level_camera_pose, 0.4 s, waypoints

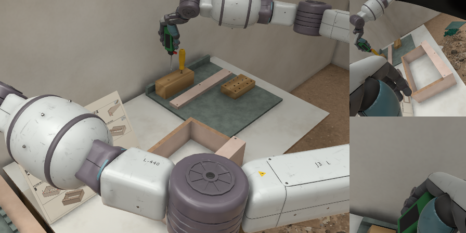R -21 792 1453, -2 100 0, -49 -1 87, 32, tips 4 32 150, 34 81 153, 11 89 156. L -252 672 658, -1 100 0, -59 -1 -81, 51, tips 21 -22 153, 30 -93 155, 6 -93 155. Base. Camera 1078, 0 63 77, 100 0 0
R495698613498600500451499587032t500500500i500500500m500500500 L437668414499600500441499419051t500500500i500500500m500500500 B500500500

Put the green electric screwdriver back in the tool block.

R491707619498600503462496592018t511538488i498486495m497476491 L437668414499600500441500419051m499500500 B501500500
